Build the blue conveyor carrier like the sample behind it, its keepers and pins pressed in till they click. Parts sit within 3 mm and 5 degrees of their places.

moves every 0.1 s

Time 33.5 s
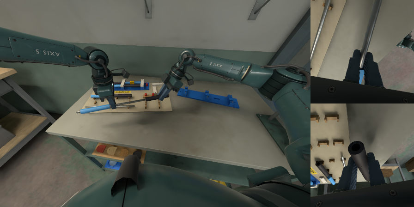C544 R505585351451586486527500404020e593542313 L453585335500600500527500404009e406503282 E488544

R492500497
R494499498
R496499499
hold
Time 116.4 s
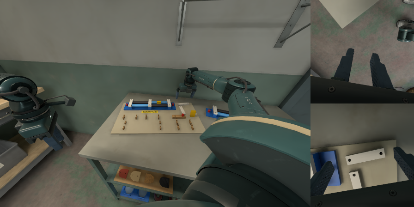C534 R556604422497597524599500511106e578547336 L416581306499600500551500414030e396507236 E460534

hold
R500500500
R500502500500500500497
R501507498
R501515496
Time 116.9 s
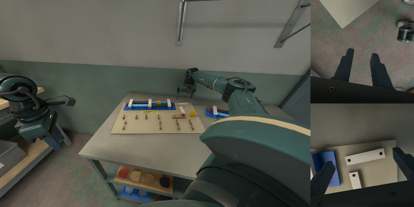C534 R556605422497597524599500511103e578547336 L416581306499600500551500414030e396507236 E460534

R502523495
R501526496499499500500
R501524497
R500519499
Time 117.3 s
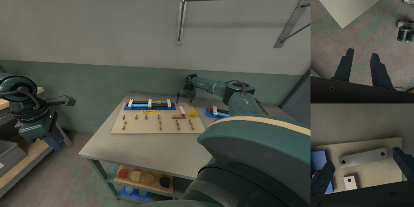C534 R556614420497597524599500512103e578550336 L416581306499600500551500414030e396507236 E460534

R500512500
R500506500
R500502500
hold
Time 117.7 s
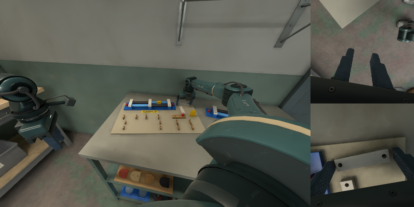C534 R556618420497597523599500512103e578551336 L416581306499600500551500414030e396507236 E460534

R500499500500500500460
R500499500500500500460
R500500500500500500460
R500500500500500500460
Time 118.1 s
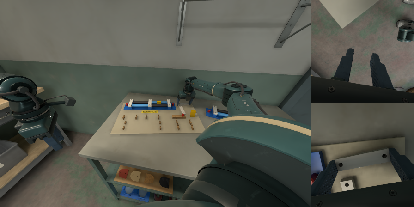C534 R556618420497597524599500512090e578551336 L416581306499600500551500414030e396507236 E460534

R500500500500500500490
R500500500500500500490
R500500500500500500490
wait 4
R500497500
R500492500
R500483499500499500500
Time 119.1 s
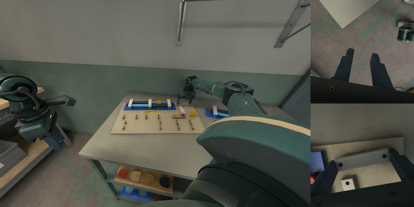C534 R556616420497597523599500512089e578550336 L416581306499600500551500414030e396507236 E460534

R499476497500496500500
R498468492500488500500
R497466483500480500500
R497473468500472500500
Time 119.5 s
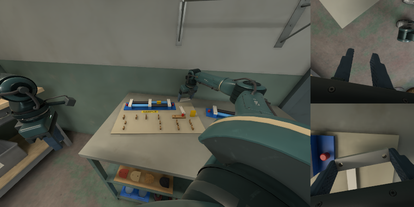C534 R555603415493597523595500532089e583546333 L416581306499600500551500414030e396507236 E460534

R495483455500468500500
R495493445500466500500
R494497441499465501500
R494500439499465501500
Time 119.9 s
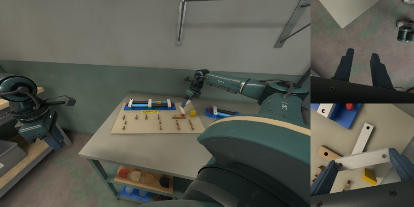C534 R553600393483597517568499573089e598542320 L416581306499600500551500414030e396507236 E460534

R494501439499465500500
R495501440499466500500e522493468
R496501445499468500500e518496471
R496500458499476501500
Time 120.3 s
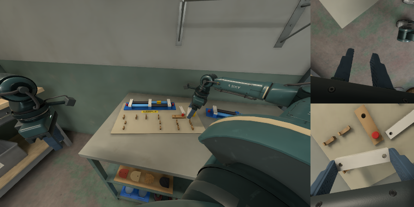C534 R551600370477597508528499596089e608539306 L416581307499600500551500414030e396507236 E460534

R497501472499484500500
R499501486499492500500
R500501495
hold
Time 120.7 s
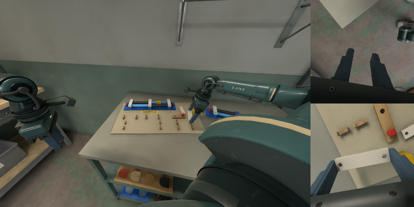C534 R551600364476597505519500598089e609538302 L416581306499600500551500414030e396507236 E460534

hold
B498498498
B493493495
B486486490
B479479485
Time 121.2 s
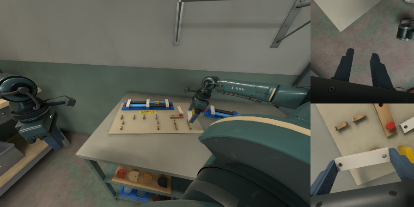C534 R551600364477597505519500598089e610538303 L416581306500600500551500414030e397507236 E460534

B472473480
B468469477
B465467475
B464466474
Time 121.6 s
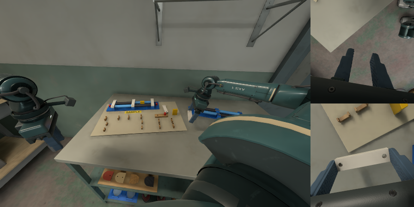C534 R551601364476597505519500598089e609538302 L416581306499600500551500414030e396507236 E460534

B465467474
B468469476
B472473480
B478479484
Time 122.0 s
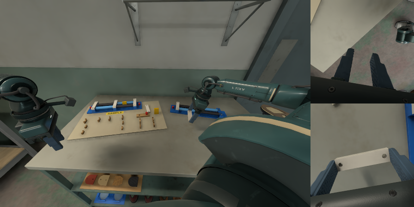C534 R550601364476597505519500598089e609538302 L416581306499600500551500414030e396507236 E460534

B485486489
B493493494
hold
hold
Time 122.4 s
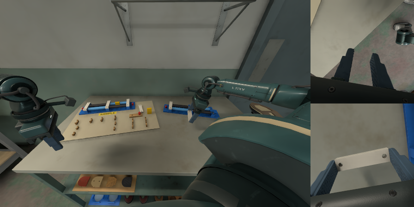C534 R550601364476597505519500598089e609538302 L416581306499600500551500414030e396507236 E460534

hold
hold
hold
hold
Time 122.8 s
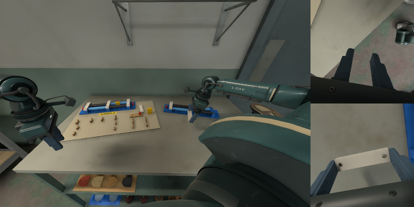C534 R551601364476597505519500598089e609538303 L416581306499600500551500414030e396507236 E460534

R503500506
R507501515
R514503529
R520504541
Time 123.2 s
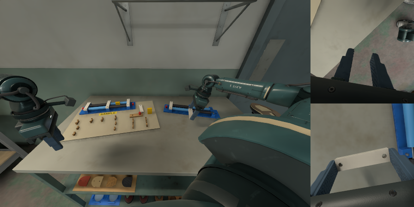C534 R555601373476597504519500598089e608538306 L416581306499600500551500414030e396507236 E460534

R524504549
R525505552501501500500
R525506551
R523507546
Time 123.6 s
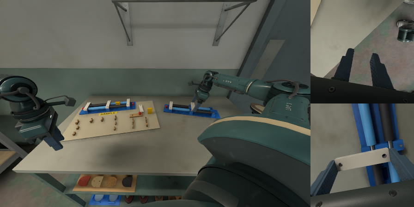C534 R565603393476597504519500598089e600541317 L416581306499600500551500414030e396507236 E460534

R517507535
R511505522
R505502511
R502500504500501500500
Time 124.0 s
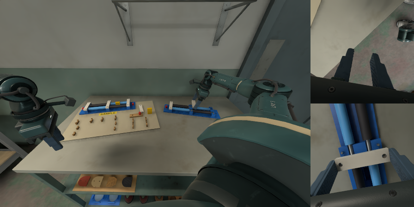C534 R569605401476597505519500598089e594544324 L416581306499600500551500414030e396507236 E460534

hold
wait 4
R499500500
hold
hold
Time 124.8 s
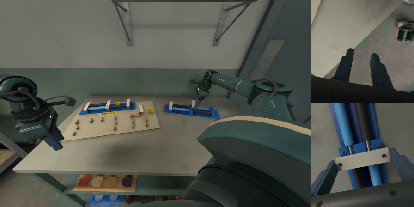C534 R569605401476597505520500598089e593544325 L416581306499600500551500414030e396507236 E460534

hold
R498501500
R495504499500499499500
R493507499
R492509499500499499500
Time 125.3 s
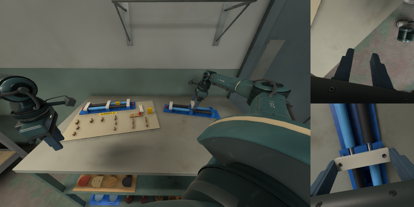C534 R567606401477597505519500598089e593544325 L416581306499600500551500414030e396507236 E460534

R493510499
R495511499500500499500
R498511500
R500512500
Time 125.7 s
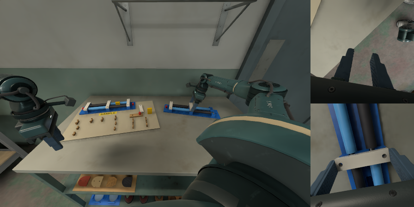C534 R565611401478597505519500598089e592545326 L416581306499600500551500414030e396507236 E460534

R501513500
R500512500
R500515500499499499500
R500516500
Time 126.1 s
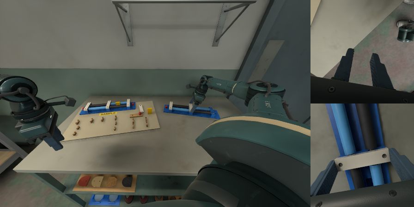C534 R565613402477597505520500598090e592546327 L416581307499600500551501414030e396507237 E460534

hold
hold
R500513499
R500510499
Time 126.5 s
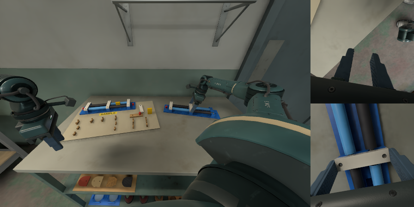C534 R565612402477597505520499598089e592546327 L416581307499600500551500414030e396507237 E460534

R500506499
R500501499
R500498499
R500496499
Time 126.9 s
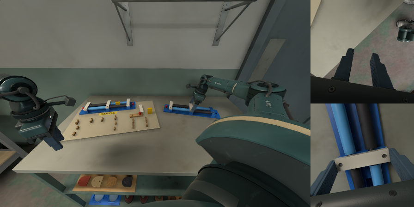C534 R565612401478597505520500598089e592545325 L416581306499600500551500414030e396507236 E460534

hold
R500495500
hold
hold
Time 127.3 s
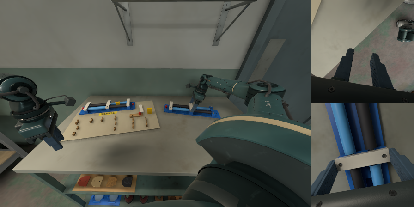C534 R565612401478598504519500598089e592545326 L416581306499600500551500414030e396507236 E460534

hold
R499497500
R499498500
R500499499
R501499499500500500511
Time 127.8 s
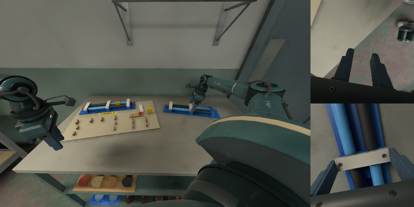C534 R565612401478597504519500598089e592545326 L416581306499600500551500414030e396507236 E460534

hold
hold
hold
R500500500
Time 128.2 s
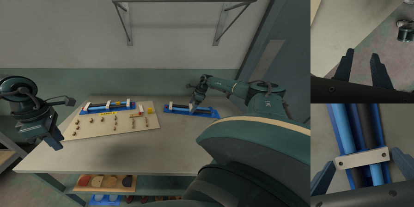C534 R565612401478597504519500598100e592545326 L416581306499600500551500414030e396507236 E460534

R499495500
R497490500500502500460
R490484499500506499460
R481482498499510498460
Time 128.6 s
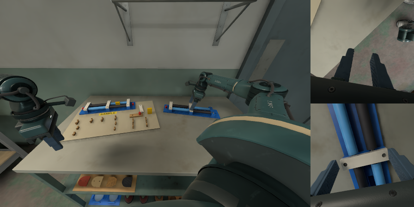C534 R562607401479598505524500597083e592545325 L416581306499600500551500414030e396507236 E460534

R467483498499517497460
R455488498498523497500
R447493497498527496500
R444496496497529496500e478501518
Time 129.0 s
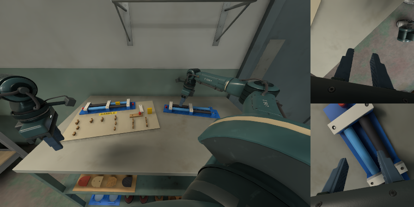C534 R544602400487599509554500584048e589545329 L416581306499600500551500414030e396507236 E460534

R443497496497530496500e472500521
R443497496496530497500
R443498495496530497500
R442497495496530497500
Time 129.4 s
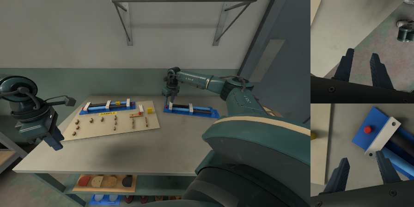C534 R520601398495600507584500554048e576545337 L416581306499600500551500414030e396507236 E460534

R442497495495530498500
R443497495495530498500
R448498495496527499500
R455498495496523499500
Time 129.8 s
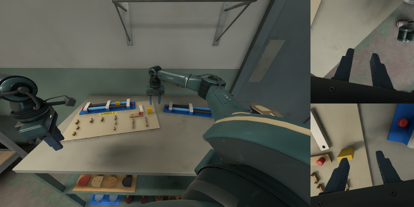C534 R497599396500600502599500517048e556546344 L416581306499600500551500414030e396507236 E460534

R469498497497517499500
R481499498498511500500
R492500499
hold
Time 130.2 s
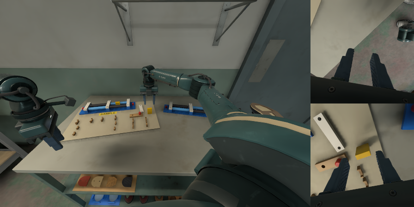C534 R490599396500600500600500503048e547546346 L416581306499600500551500414030e396507236 E460534

hold
R500500500
hold
R500503499500498500500
R500508498500496500500
R500515496500493500500
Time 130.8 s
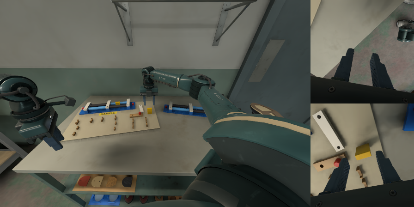C534 R490601395500600500600500507048e547547346 L416581306499600500551500414030e396507236 E460534

R500519495500491500500
R500521495501492500500
R500519497501495500500
R501514498
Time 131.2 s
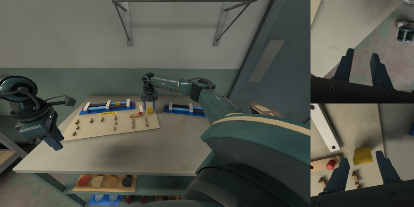C534 R490609393500600500599500517048e548550345 L416581306499600500551500414030e396507236 E460534

R500508500500499500500
hold
R500501500
hold
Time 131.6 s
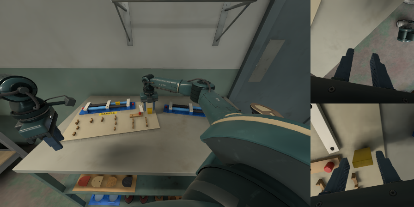C534 R490611393500600500598500518048e548551345 L416581306499600500551500414030e396507236 E460534

R500500500500500500460
R500500500500500500460
R500500500500500500460
R500499500500500500467
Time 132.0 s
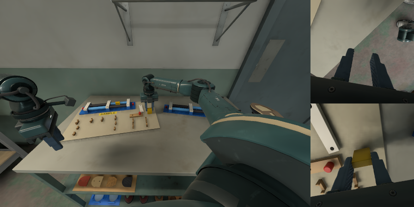C534 R490611393500600500598500518031e548551345 L416581306499600500551500414030e396507236 E460534

hold
hold
R500500500
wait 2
R500497500
R500492500
R501483500500501500500
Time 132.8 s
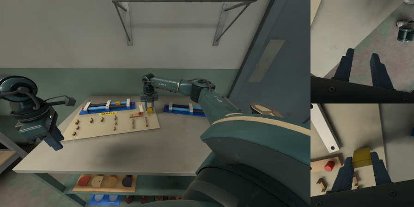C534 R490609393500600500598500518031e548550345 L416581306499600500551500414030e396507236 E460534

R503476500
R511470501500502500500
R521470501500503500500e517486499
R536477502500505500500e530488495
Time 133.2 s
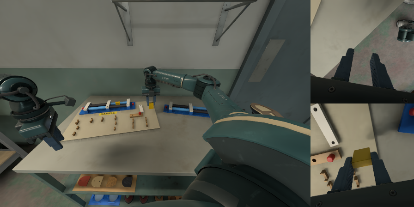C534 R495598394500600501599500515031e553546345 L416581306499600500551500414030e396507236 E460534

R548487502499506500500e537493492
R556495503499507500500
R558499503500506500500
R558500503500506499500
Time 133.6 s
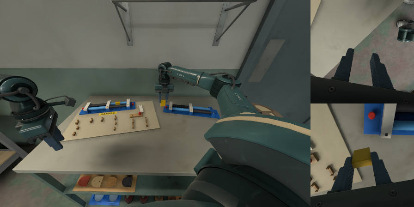C534 R516595394500600500600500506031e569544340 L416581306499600500551500414030e396507236 E460534

R559500503500506499500
R559500503500507500500
R559500503500506500500
R558499503500506500500
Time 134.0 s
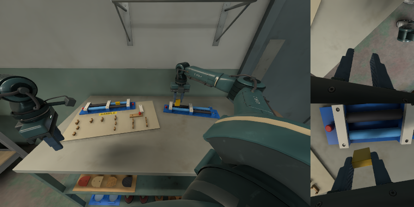C534 R541595395500600500600500497031e583544333 L416581306499600500551500414030e396507236 E460534

R559499503500506499500
R559500503500507499500
R558502503500506500500
R555508503500506500500
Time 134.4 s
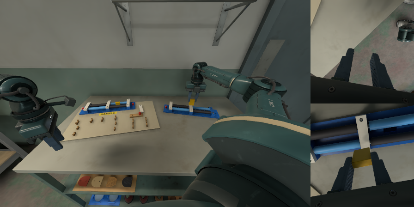C534 R565595396500600500599500488031e592543326 L416581306499600500551500414030e396507236 E460534

R550513502500506500500
R537514501500505499500
R523510501
R510506501
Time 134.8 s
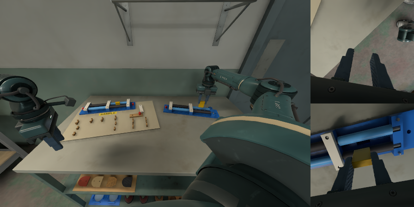C534 R581600397500600500598500481031e595543323 L416581306499600500551500414030e396507236 E460534

hold
hold
hold
R499503500
R498507501
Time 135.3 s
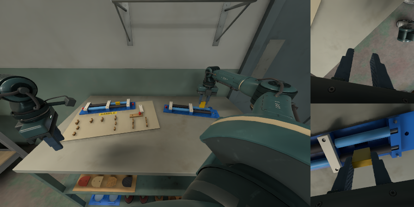C534 R582601397500600500598500481031e595543323 L416581306499600500551500414030e396507236 E460534

R498512501501500500500
R498514501
R499513500
R499513500
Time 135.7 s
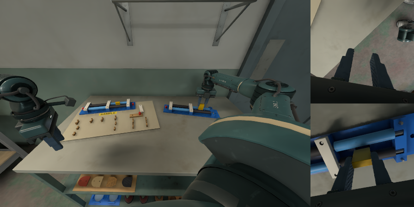C534 R581606397501600501598500481031e595543323 L416581306499600500551500414030e396507236 E460534

R500512500
R500511500
R500510500
R500510500
